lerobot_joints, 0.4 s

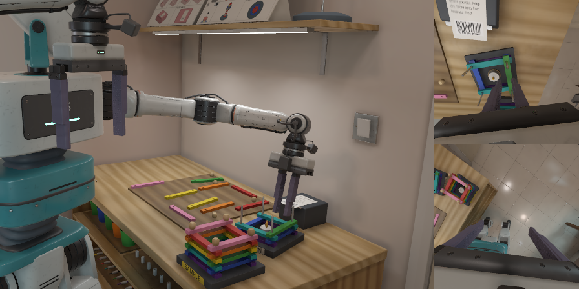R joints 137 31 -99 101 -47 98 -110, 356 -110 405, 0 0 -100, 0 -100 0, 128. L joints 79 53 -79 51 -83 91 74, 536 449 108, -5 -23 -97, 97 -23 0, 27. Torso joints 385. Base. Camera 925 -667 572, -47 85 -23, 87 49 3
{"right_j1.pos": 137.3, "right_j2.pos": 30.6, "right_j3.pos": -99.5, "right_j4.pos": 100.9, "right_j5.pos": -47.4, "right_j6.pos": 97.6, "right_j7.pos": -110.2, "right_grip.pos": 100, "left_j1.pos": 79.2, "left_j2.pos": 52.7, "left_j3.pos": -79.2, "left_j4.pos": 50.9, "left_j5.pos": -83.4, "left_j6.pos": 91.1, "left_j7.pos": 74.1, "left_grip.pos": 21, "t1.pos": 385.2, "forward.pos": 0.0, "left.pos": 0.0, "turn_left.pos": 0.0}

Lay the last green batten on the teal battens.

{"right_j1.pos": 137.3, "right_j2.pos": 30.6, "right_j3.pos": -99.5, "right_j4.pos": 100.9, "right_j5.pos": -47.4, "right_j6.pos": 97.6, "right_j7.pos": -110.2, "right_grip.pos": 100, "left_j1.pos": 81.7, "left_j2.pos": 68.2, "left_j3.pos": -77.8, "left_j4.pos": 66.5, "left_j5.pos": -83.3, "left_j6.pos": 96.6, "left_j7.pos": 71.1, "left_grip.pos": 21, "t1.pos": 385.1, "forward.pos": -0.1, "left.pos": 0.0, "turn_left.pos": 0.0}
